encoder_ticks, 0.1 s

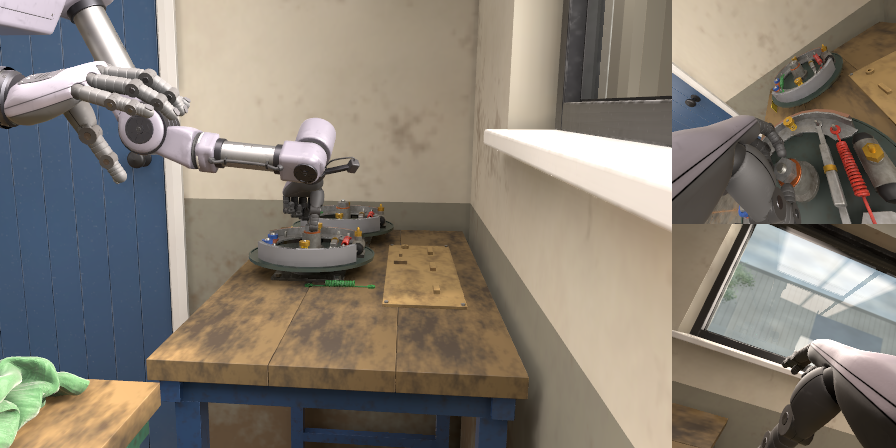R joints -37 8 140 6 -20 19, 380 -256 310, 70 26 -67, 71 -17 68, 96, tips 15 -12 123, 26 105 124, 5 106 125, -16 106 122, -40 102 103. L joints 21 -3 64 -37 -100 110, 472 349 85, -2 0 -100, 35 -93 0, 20, tips 15 -22 108, 23 -71 110, 5 -44 74, -11 -40 66, -27 -38 60. Torso joints 618. Base. Camera 670 -926 346, -11 98 -19, 99 11 0
1625,2141,3645,2114,1823,2262,96,15,-12,123,26,105,124,5,106,125,-16,106,122,-40,102,103,2285,2013,2775,1626,913,3304,20,15,-22,108,23,-71,110,5,-44,74,-11,-40,66,-27,-38,60,618,0,0,2048

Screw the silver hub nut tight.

1624,2142,3645,2114,1823,2262,96,15,-12,123,26,105,124,5,106,125,-16,106,122,-40,102,103,2286,2013,2775,1626,913,3302,19,15,-23,108,23,-69,110,5,-44,74,-11,-40,65,-27,-38,59,618,0,0,2048
